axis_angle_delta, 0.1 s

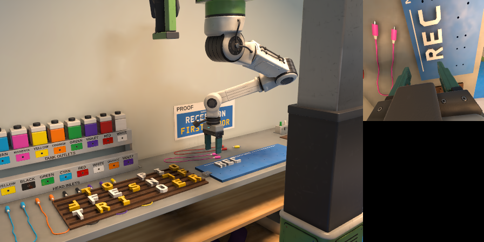R 546 -122 937, 0 0 -100, -100 -1 0, 64. Base. Camera -553 778 1406, 81 -54 -23, -56 -83 -2

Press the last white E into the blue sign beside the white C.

position: 1.8 5.9 0.0; rotation: 0.39 0.72 0.57 0.1
base: 0.0 0.0 0.0
